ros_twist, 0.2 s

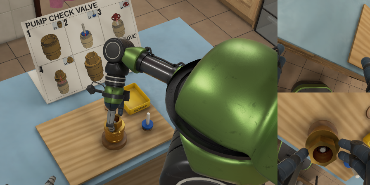R 579 -93 117, 0 -1 -100, 54 -84 1, 50, tips 0 -35 145, 12 33 146, -12 32 146. L 534 256 100, 53 -27 -81, 6 -93 35, 126, tips 0 75 145, 12 -74 147, -12 -74 147. Camera -38 517 1128, 46 -53 -71, -73 -68 4

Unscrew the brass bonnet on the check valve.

right_twist: {linear: {x: -0.001, y: 0.002, z: 0.002}, angular: {x: 0.00, y: -0.01, z: -2.05}}
right_gripper: {position: 0.053}
right_thumb: {thumb_x: 0.000, thumb_y: 0.004, thumb_z: 0.005}
right_index: {index_x: 0.000, index_y: -0.006, index_z: 0.005}
right_middle: {middle_x: 0.000, middle_y: 0.005, middle_z: 0.005}
left_twist: {linear: {x: -0.001, y: -0.001, z: 0.001}, angular: {x: 0.00, y: 0.00, z: 0.00}}
left_gripper: {position: 0.126}
left_thumb: {thumb_x: 0.000, thumb_y: 0.000, thumb_z: 0.000}
left_index: {index_x: 0.000, index_y: 0.000, index_z: 0.000}
left_middle: {middle_x: 0.000, middle_y: 0.000, middle_z: 0.000}
